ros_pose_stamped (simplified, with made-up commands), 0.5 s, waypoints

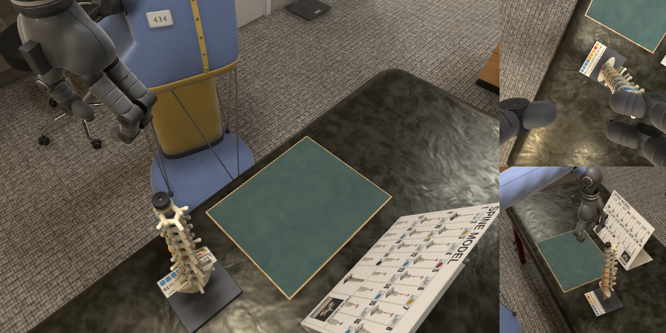R 688 -239 1200, 0 0 -100, 75 66 0, 45, tips 0 -34 159, 15 34 160, -15 33 160. Base. Camera 1097 -185 1551, -56 23 -79, 41 91 -3
pose: {position: {x: 0.6876, y: -0.2391, z: 1.2000}, orientation: {x: -0.411, y: -0.912, z: 0.002, w: 0.001}}
gripper: {position: 0.0454}
thumb: {thumb_x: 0.0000, thumb_y: -0.0344, thumb_z: 0.1589}
index: {index_x: 0.0152, index_y: 0.0335, index_z: 0.1600}
middle: {middle_x: -0.0152, middle_y: 0.0333, middle_z: 0.1600}
base: {forward: 0.0000, left: 0.0000, turn_left: 0.000}

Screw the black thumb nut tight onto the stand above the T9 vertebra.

finished: true
